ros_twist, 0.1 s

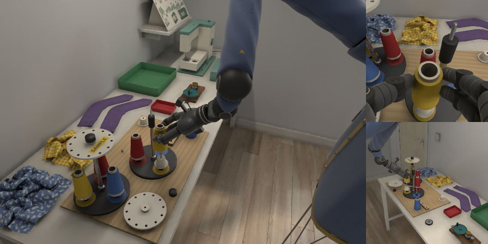R 674 146 949, 75 19 -63, 24 -97 -1, 36, tips 0 -30 176, 15 28 178, -15 30 178. Base. Camera 222 684 1503, 45 -67 -58, -81 -58 4

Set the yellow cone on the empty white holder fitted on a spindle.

twist: {linear: {x: 0.006, y: -0.003, z: -0.016}, angular: {x: 0.00, y: 0.00, z: 0.00}}
gripper: {position: 0.021}
thumb: {thumb_x: 0.000, thumb_y: 0.000, thumb_z: 0.000}
index: {index_x: 0.000, index_y: 0.000, index_z: 0.000}
middle: {middle_x: 0.000, middle_y: 0.000, middle_z: 0.000}
cmd_vel: {linear: {x: 0.000, y: 0.000}, angular: {z: 0.00}}
